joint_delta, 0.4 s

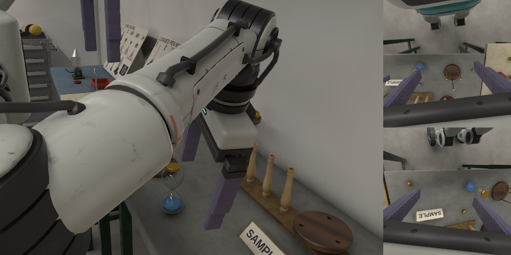R joints 34 94 -17 117 115 -93 45, 337 -360 167, 4 30 -95, 27 91 30, 128. L joints 135 8 -87 90 -45 97 -94, 303 -32 330, 0 0 -100, 0 100 0, 128. Torso joints 373. Base. Camera 65 -721 453, 53 76 -38, 83 -56 4

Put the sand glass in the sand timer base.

R679402330501489493568500 L502500498499502500498500 B500500500
